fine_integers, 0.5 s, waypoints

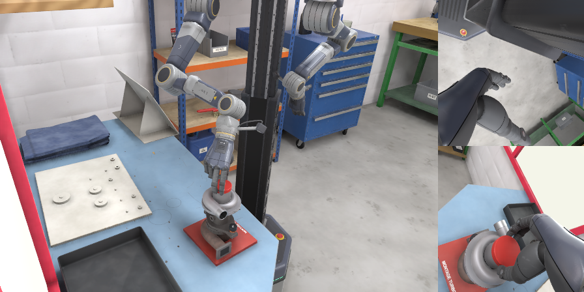R 528 22 222, 1 -2 -100, 100 2 1, 54, tips 15 13 125, 24 81 126, 6 81 125, -9 40 59, -21 40 54. L -147 185 268, -91 39 -14, -2 29 96, 96, tips 15 12 123, 21 -106 124, 4 -106 125, -13 -107 122, -28 -104 102. Base. Camera 1377 268 869, -83 -25 -50, -31 95 3
52789,2170,22156,21754,22296,-93,5375,1505,1262,12451,2423,8141,12578,592,8134,12541,-943,4017,5919,-2105,3958,5406,-14694,18533,26833,8258,-16928,-12402,9600,1507,1200,12309,2108,-10567,12423,401,-10621,12530,-1253,-10689,12155,-2813,-10438,10221,0,0,0

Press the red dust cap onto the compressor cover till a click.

52799,2233,22620,21753,22298,-99,3914,1592,2514,12324,2357,7400,12539,592,7486,12445,-1041,4190,5594,-2128,4137,5100,-14664,18539,26831,8273,-16945,-12397,9600,1507,1200,12309,2108,-10567,12423,401,-10621,12530,-1253,-10689,12155,-2813,-10438,10221,5,4,-2
